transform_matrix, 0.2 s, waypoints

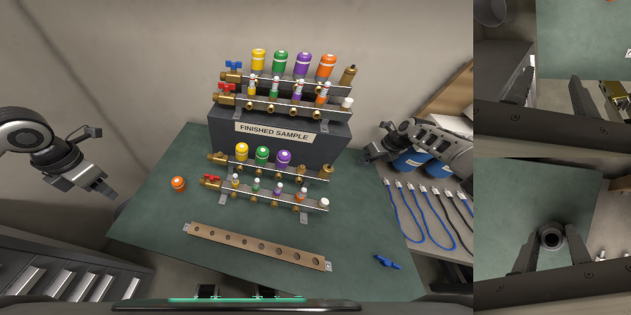R 527 -534 816, 19 2 -98, 11 -99 0, 38. L 318 352 953, 0 0 -100, -42 -91 0, 51. Base. Head 0 50. Camera 117 0 1330, 64 0 -77, 0 -100 0
right matrix: 0.976 0.105 0.190 0.527 0.103 -0.994 0.023 -0.534 0.191 -0.002 -0.982 0.816; gripper: 0.038
left matrix: 0.907 -0.422 -0.001 0.318 -0.422 -0.907 -0.001 0.352 0.000 0.001 -1.000 0.953; gripper: 0.051
base: 0.000 0.000 0.000
head: 0.000 0.874

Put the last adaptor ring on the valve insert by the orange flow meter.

right matrix: 0.971 0.140 0.193 0.523 0.137 -0.990 0.029 -0.529 0.195 -0.002 -0.981 0.832; gripper: 0.000
head: -0.001 0.871
